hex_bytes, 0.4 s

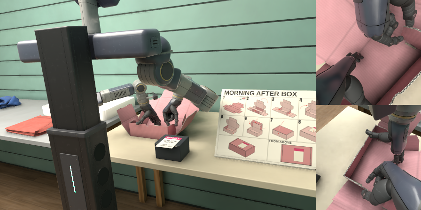R 39 468 1359, 14 89 -44, -84 34 42, 9, tips 15 29 124, 15 64 126, 7 43 70, -10 40 64, -22 40 58. L -96 497 1423, -28 91 -30, -63 -41 -66, 96, tips 15 38 104, 21 -130 107, 4 -129 108, -12 -131 105, -31 -125 84. Base. Camera 532, -2 25 97, 100 8 0

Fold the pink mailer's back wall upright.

80871D5F678E6B083BD4C8157BE8008008487FF8018058238017FB82280D7F08138008008008008008000008007F37FF8008008007F97F47FB800800800800800800800800800
